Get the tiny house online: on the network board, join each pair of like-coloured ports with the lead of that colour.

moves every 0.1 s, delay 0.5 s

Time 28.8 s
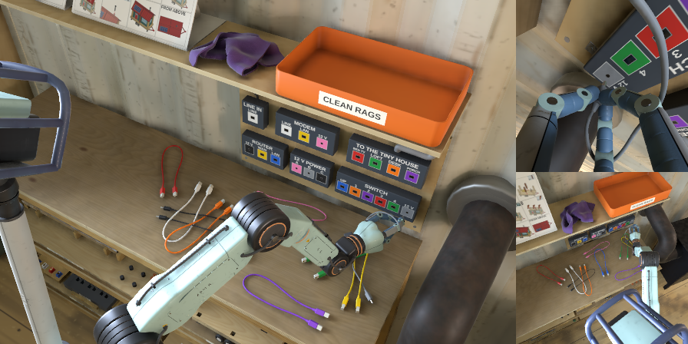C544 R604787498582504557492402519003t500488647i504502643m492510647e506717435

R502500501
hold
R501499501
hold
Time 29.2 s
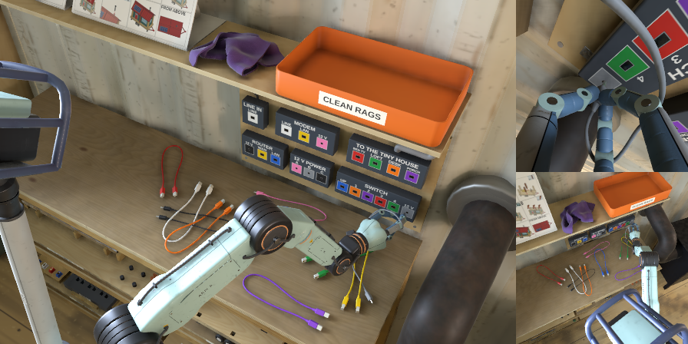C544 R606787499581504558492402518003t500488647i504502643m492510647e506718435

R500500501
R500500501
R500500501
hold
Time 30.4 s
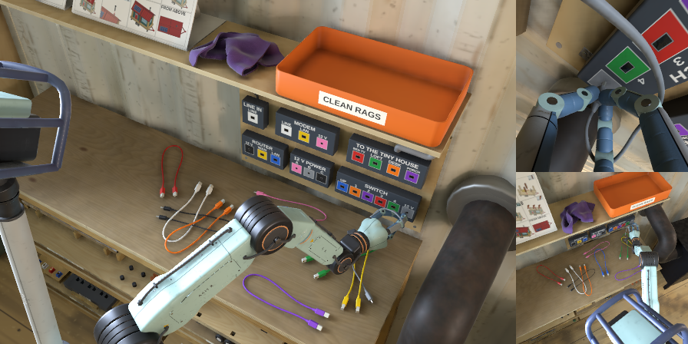C544 R607787500581504558492402518003t500488647i504502643m492510647e506719436

hold
Rt500512494i493496496m515487490
R500500503t500513494i492495495m516486489
R498500502t500513493i491495494
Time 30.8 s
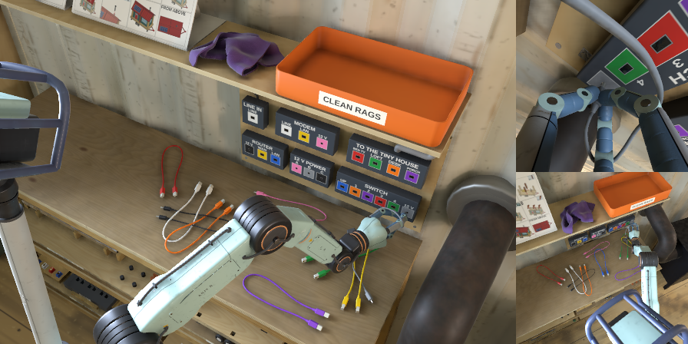C544 R606786501582504557492402518003t500488647i504502643m492509647e506720436

R499500503501500500500
hold
R502499503
hold
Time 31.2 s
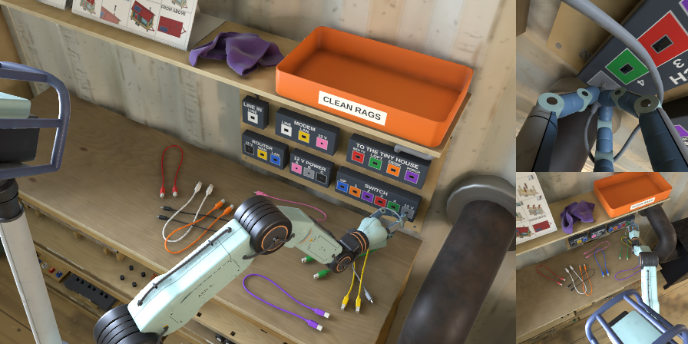C544 R607787501582504557492402518002t500489646i503502643m492509647e506720436

R503500502
R503501502
R502502503
R501502504
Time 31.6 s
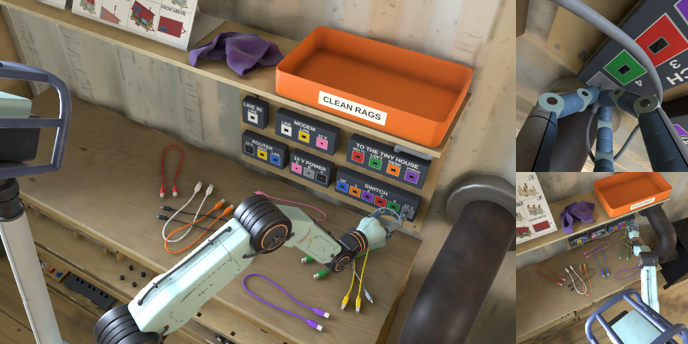C544 R606786501582503557492402517002t500489646i503501643m492509647e506719437

hold
R501501504
R501500504
R502500503
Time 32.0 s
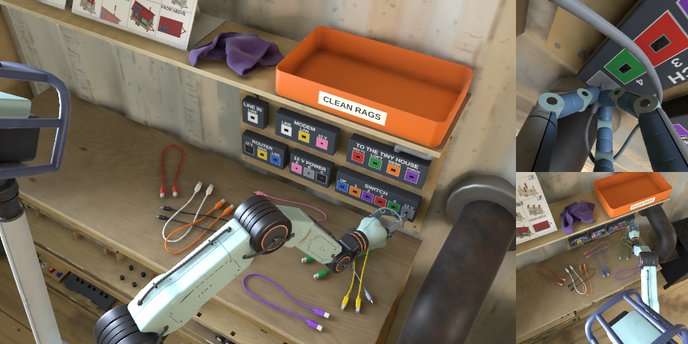C544 R606786501582503557492402517002t500489646i503501642m492509647e506719436

hold
hold
hold
R501500501
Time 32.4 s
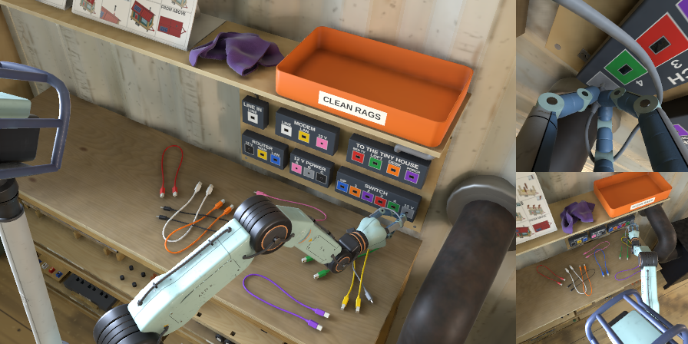C544 R606787501582503557492402517002t500489646i503502642m492509647e506720437

R500501499
R499501495
R499501493t500512494i494497496m514487490
R499500495t500510496i496498498m512489492
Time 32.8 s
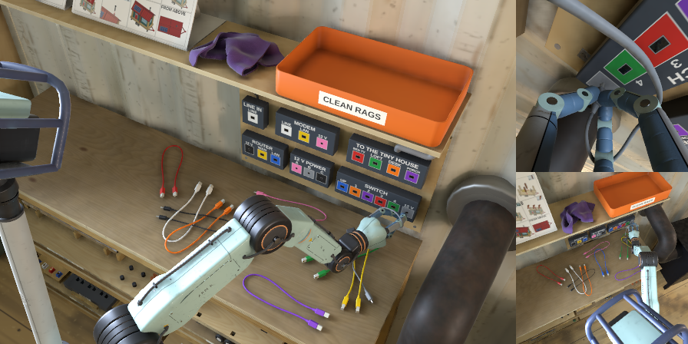C544 R606786501582503557492402517002t500489646i503501642m492509647e506720437

hold
Rt500510495
hold
hold
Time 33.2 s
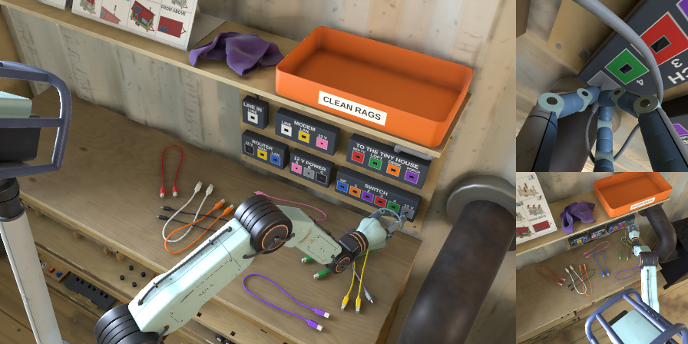C544 R606787500582503558492402517002t500489646i503501642m492509647e506719436

R501499503499500500500t500510495i496498498m511489493
R502499506498500501500i497499498m510489493
R502499505t500509496
R503499502i497499499
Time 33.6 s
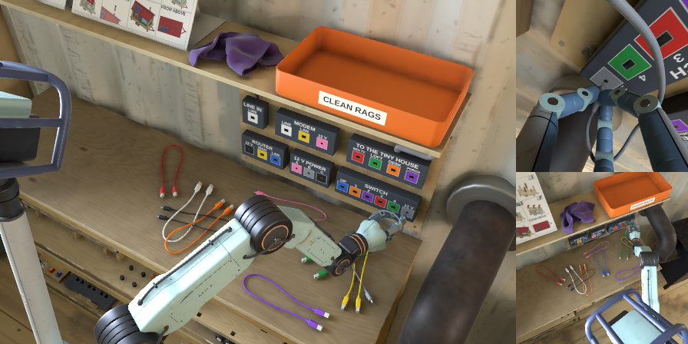C544 R606787499582503558492402517003t500488647i503502643m492510647e506719436

R503499501m510490494
Ri496498498m511489493
R502500502t500511495i495498497m512488492
R503500502t500512494i494497496m513488491
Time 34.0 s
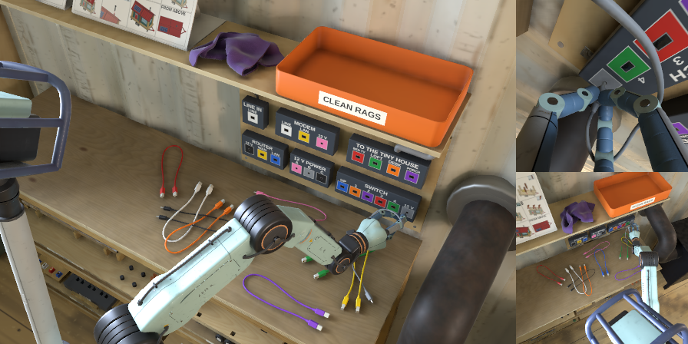C544 R606787500582504558492402518003t500488647i503502643m492510647e506719436

R503500502
hold
R502500503
hold
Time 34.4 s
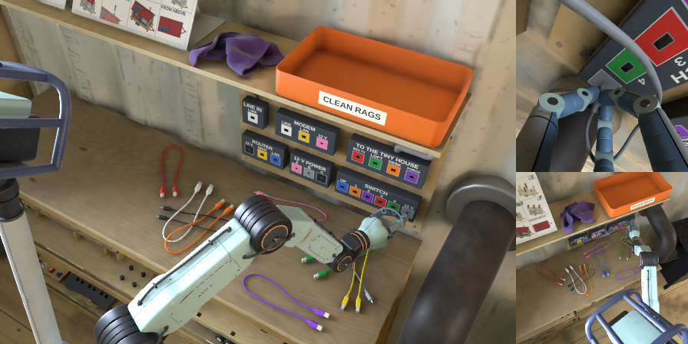C544 R607786500582505557493402519003t500488647i503502643m491510648e506719436

R502500504
hold
hold
hold
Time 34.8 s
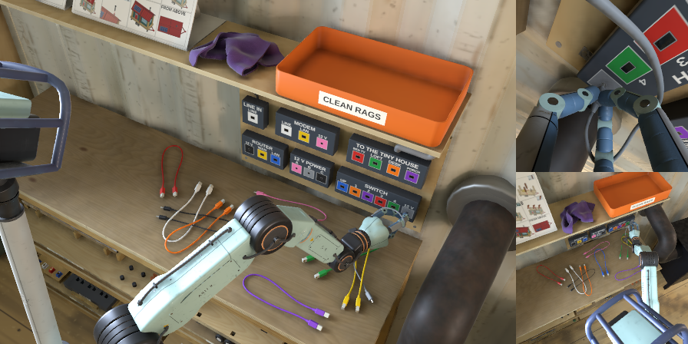C544 R608786501582505557493402519002t500489647i503502643m491510647e506719436

hold
Rt500512494i493496496m515487490
R502500504t500514493i492495495m517486489
R502500504500499500500i491495494m517486488
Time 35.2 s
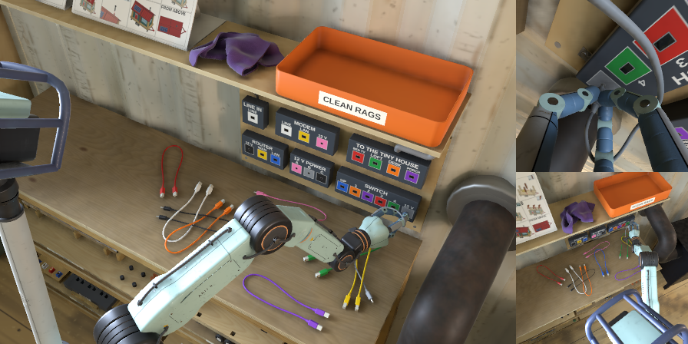C544 R608786501582505557493402519002t500489647i503502643m491510647e506719436

hold
R502500503499499500500
hold
R501499504
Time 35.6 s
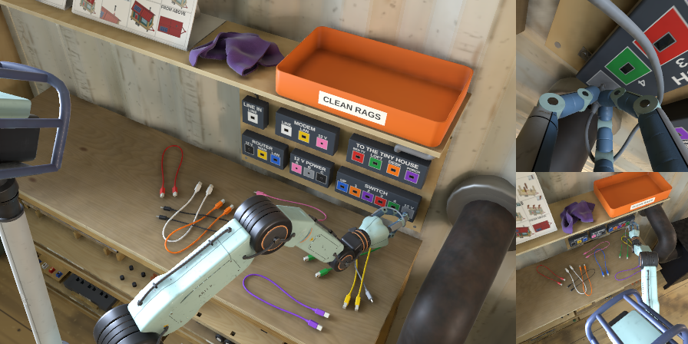C544 R608786501582505557493402519002t500489647i503502643m491510647e506719436

R502498503
R503498503
R504499502
R504500502
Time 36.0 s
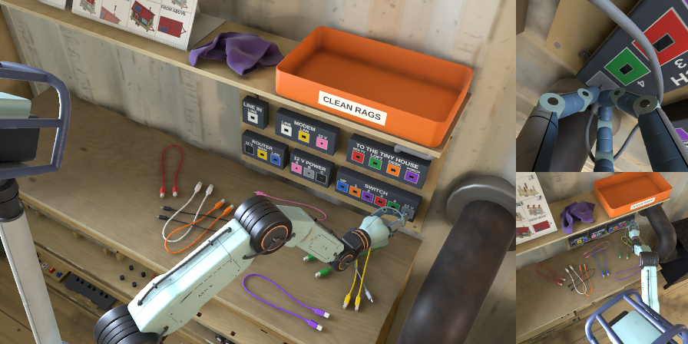C544 R608786501581505558493402519002t500489647i503502643m492510647e506719436

R503501503
R502502503
R502501503
R502500504
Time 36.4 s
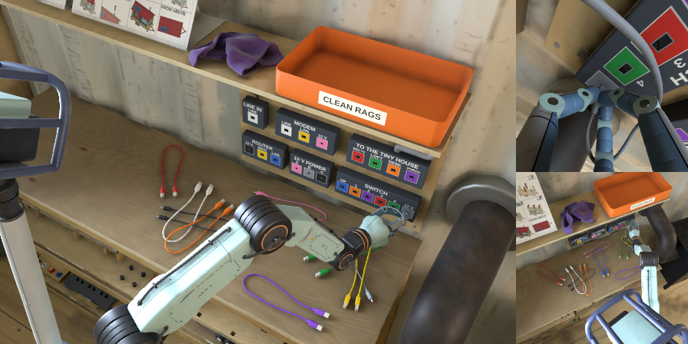C544 R608786501581506558493402520002t500489647i503501643m492510647e506719436

hold
hold
R501501501
hold
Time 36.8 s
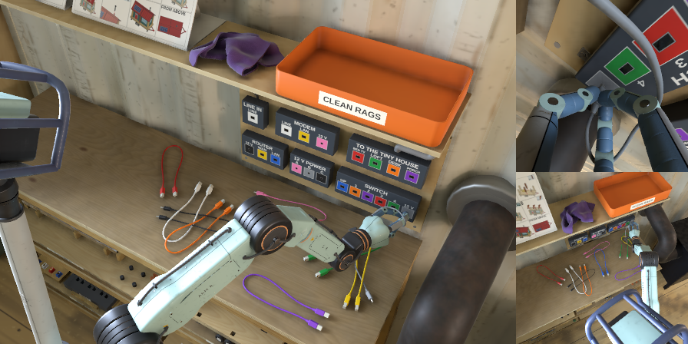C544 R608786501581505558493402519002t500489647i503502643m492510647e506719436

hold
hold
hold
R500500500
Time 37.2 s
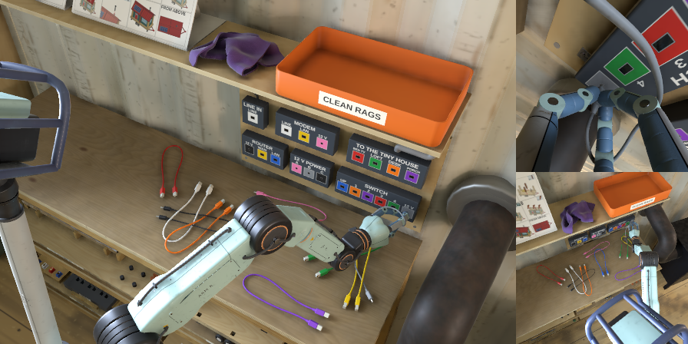C544 R608786501581505558493402519002t500489647i503501643m492510647e506719436

hold
hold
hold
R501500502t500513493i492495495m516487489
R502499503t500507496i498499498m509491493
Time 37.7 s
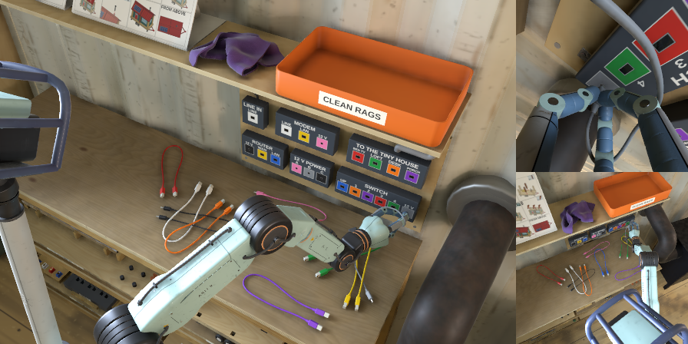C544 R608786501581505558492402519002t500489647i503502643m492510647e506719436

Rt500498498i508505502m499497497
R501500501501499500500t500493500i513508504m493500499
R501501498501494499500t500492501i515509505m492501500
R502503494501489499500t500493501i513507504m491500501
R501504491502486499500t500497500i510505502m492499500
R500504489502486499500t500500499i507503501
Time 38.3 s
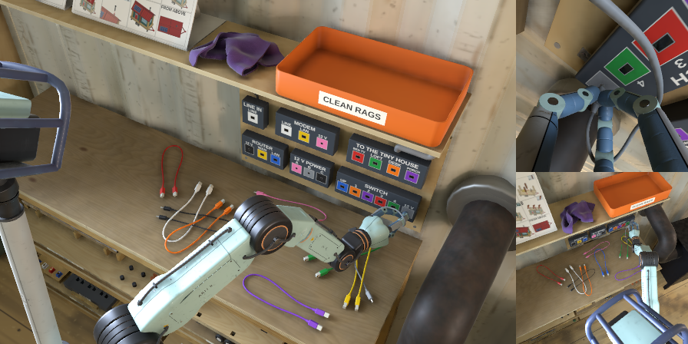C544 R608786501581505558492402519002t500489647i503501643m492510647e506719436

R500504489502486499500t500501500m495498500
R500504490502487499500m496497500
R500503492501492500500i501500500m497496499
R499501496500497500500i500499500m499496499
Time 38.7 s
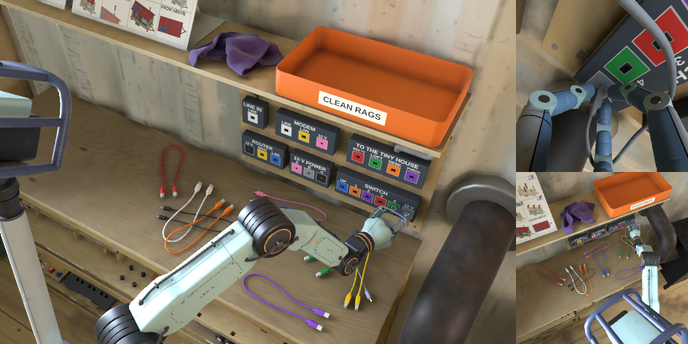C544 R608786501576504565490402518020t500481647i515509647m486511646e509720433

Ri496498499m503500500
Ri495498499
Ri495498499m503501500
Ri496499499
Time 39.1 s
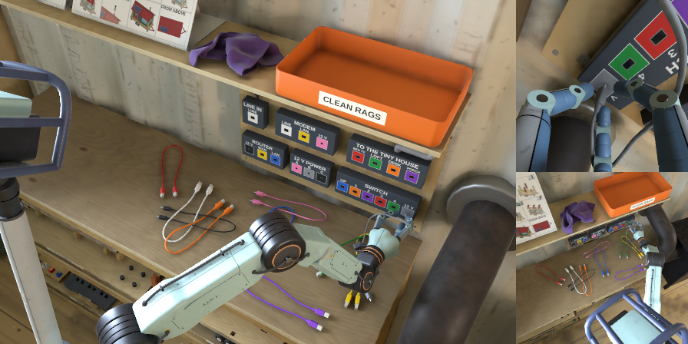C544 R608788498561500579485402512028t500481647i521512647m481512647e514724427

Rm501500500
hold
hold
hold
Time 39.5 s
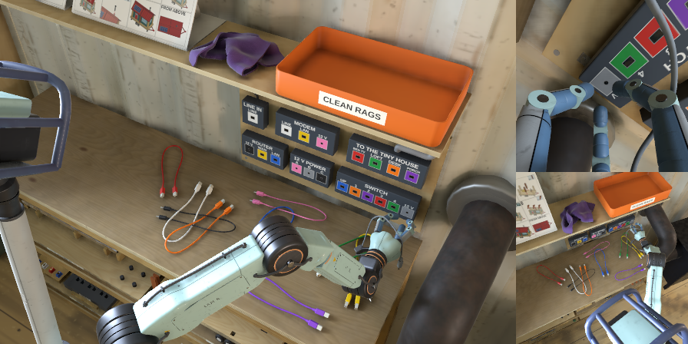C544 R607788497559500580485402512025t500481647i519510647m481509647e515725426

Ri500500501
hold
hold
hold
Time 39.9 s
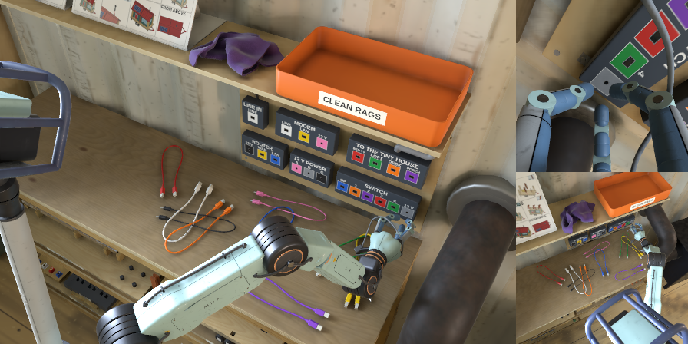C544 R607788497559500581485402512022t500481647i515509646m483509647e515725426

Ri501500500
hold
R498500499498503502500
R495501498496507505500
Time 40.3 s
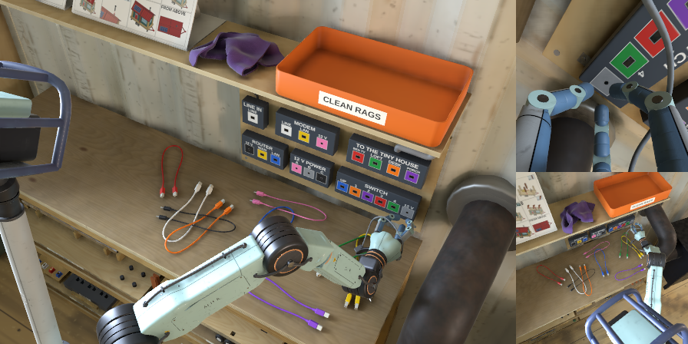C544 R607788497559500581485402512022t500481647i516509647m483509647e515725426

R493502497494510506500
R493503496493511507500i500501499
R493503496493512507500
R493503496493512507500
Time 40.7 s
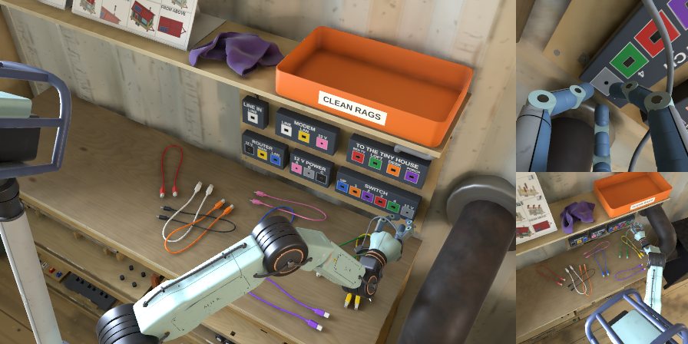C544 R607788497559500580485402512022t500481647i516509647m483509647e515725426

R493503496493512507500i501501500
R493502496493511507500
R493503496493511507500i500500501
R493503496493512508500
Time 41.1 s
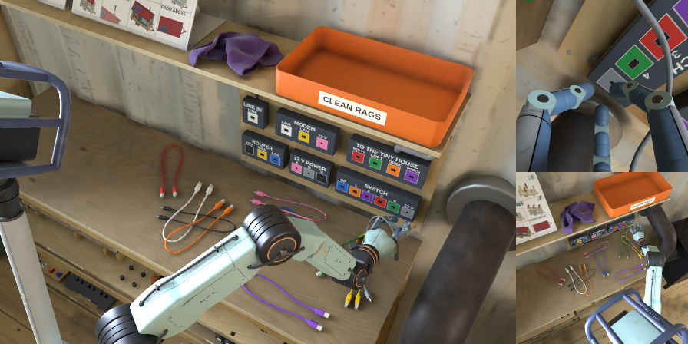C544 R605789495569512572495402521022t500481647i516509647m483509647e510717428

R493502497493512507500
R494502497493512507500
R495502498495508506500
R498501499497504503500
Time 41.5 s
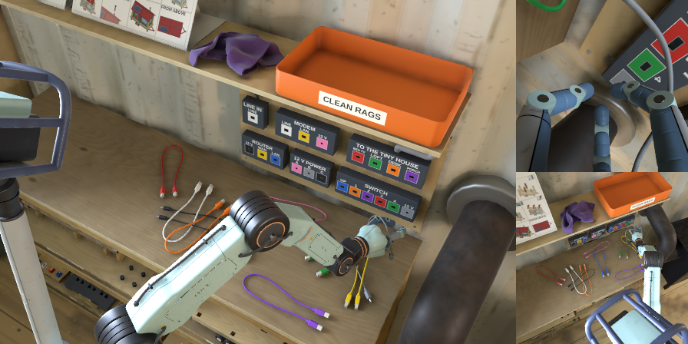C544 R603791493578526557509405530023t500481647i517510646m483509647e504709431

R500501499
hold
hold
hold
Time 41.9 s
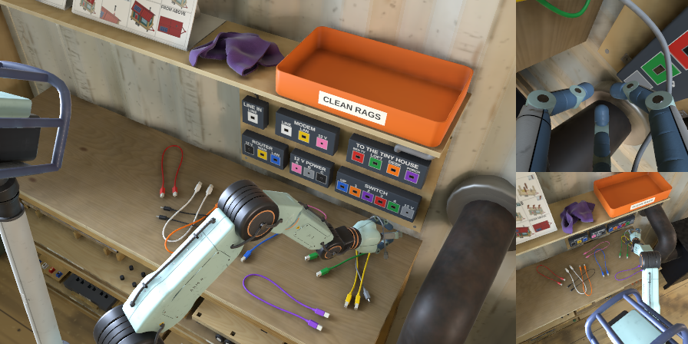C544 R600793491583539539525410537022t500481647i516510647m483509647e498705434

hold
hold
hold
R501509499500504504500
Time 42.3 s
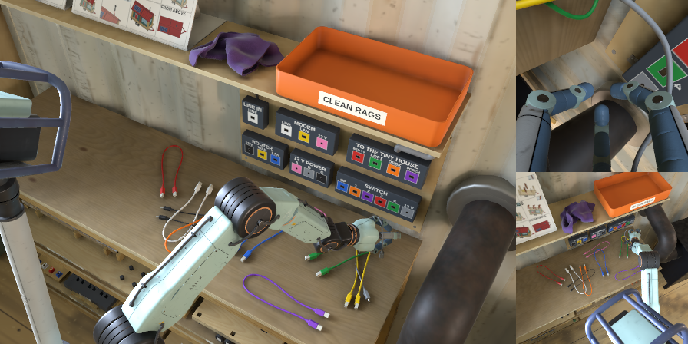C544 R599793490583542535529412538022t500481647i516510647m483509647e497704435

R502519498500508508500
R501523498500509510500
R501520498499509509500
R501515499499507507500
